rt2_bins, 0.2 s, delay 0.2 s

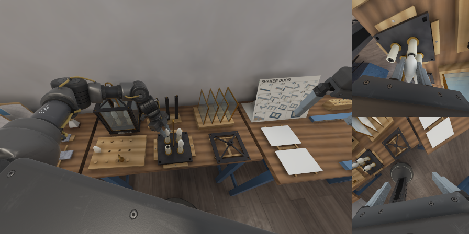R 428 -308 506, 0 0 -100, 0 -100 0, 110. L 485 166 132, -10 -42 -90, 97 -24 0, 30. Base. Head 14 52. Camera 123 19 773, 60 15 -79, 25 -97 0

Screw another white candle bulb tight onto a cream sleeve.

0 128 128 128 128 128 128 0 128 128 128 128 128 38 196 128 128 128 128 128
